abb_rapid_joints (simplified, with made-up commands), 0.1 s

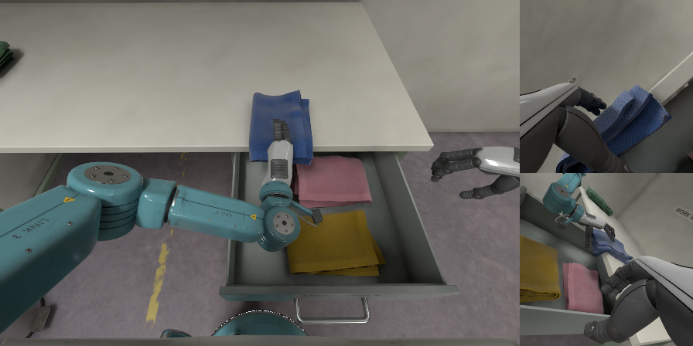R joints 42 97 -56 107 148 -39 -86, 418 -382 840, 13 20 -97, 52 82 24, 50, tips 15 15 125, 21 79 125, 4 80 125. L joints 67 3 -109 88 -34 -96 108, 547 -48 792, 79 0 -61, -61 1 -79, 96, tips 15 12 123, 21 -106 124, 4 -106 126. Torso joints 215. Base. Head 0 57. Camera 178 0 1254, 54 0 -84, 0 -100 0
T_ROB_R: MoveAbsJ [41.6,96.9,-55.9,107.2,148.1,-39.1,-85.6], v10, fine, tool0;
T_ROB_R: g_MoveTo 49.6;
T_ROB_R: Set_thumb [15.4,14.6,124.8];
T_ROB_R: Set_index [21.0,78.8,125.4];
T_ROB_R: Set_middle [4.3,79.6,125.3];
T_ROB_L: MoveAbsJ [67.3,3.0,-108.8,88.3,-33.5,-96.0,107.8], v10, fine, tool0;
T_ROB_L: g_MoveTo 96.0;
T_ROB_L: Set_thumb [14.7,11.6,123.2];
T_ROB_L: Set_index [21.4,-105.5,124.3];
T_ROB_L: Set_middle [3.8,-106.1,125.7];
Set_torso [215.0];
Set_base [0.0,0.0,0.0];
Set_head [0.0,57.2];

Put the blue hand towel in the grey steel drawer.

T_ROB_R: g_MoveTo 50.0;
T_ROB_R: Set_thumb [15.5,14.3,124.8];
T_ROB_R: Set_index [21.0,79.0,125.4];
T_ROB_R: Set_middle [4.3,79.8,125.4];
T_ROB_L: MoveAbsJ [67.6,2.7,-108.2,84.7,-34.5,-93.4,109.5], v150, fine, tool0;
T_ROB_L: Set_thumb [14.7,11.9,123.7];
T_ROB_L: Set_index [21.4,-105.7,124.6];
T_ROB_L: Set_middle [3.8,-106.3,125.6];
Set_base [0.0,0.2,0.0];
